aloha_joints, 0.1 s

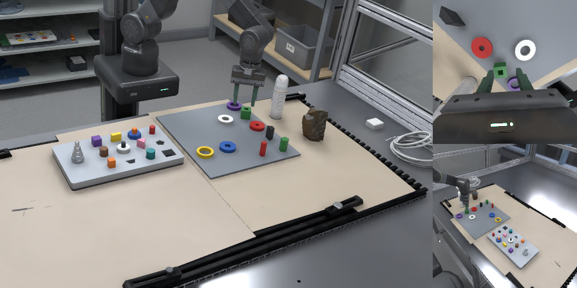R joints -27 40 83 0 56 61, 546 178 910, 0 -1 -100, -55 -84 1, 49. Torso joints 435. Base. Camera 1816 -757 1732, -70 47 -54, 49 86 10
[-0.478, 0.706, 1.455, -0.006, 0.984, 1.058, 0.45, 0.435, 0.000, 0.000, 0.000]

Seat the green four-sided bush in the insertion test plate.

[-0.504, 0.726, 1.444, 0.004, 0.973, 1.044, 0.45, 0.435, 0.000, 0.000, 0.000]
